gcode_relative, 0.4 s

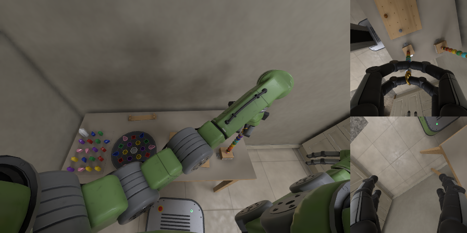R 300 -634 220, 0 0 -100, 51 86 0, 126, tips 18 -74 147, 18 74 147, -18 74 147, -18 -74 147. L 431 -265 296, 0 0 -100, 93 -37 0, 0, tips 18 8 130, 18 -5 130, -18 -8 132, -18 7 132. Base. Camera 106 0 818, 58 4 -81, 6 -100 0

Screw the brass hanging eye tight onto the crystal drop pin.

T2 G91 G1 X1.8 Y-0.8 Z-0.3 A0.2 B0.0 C-7.1 S0.0
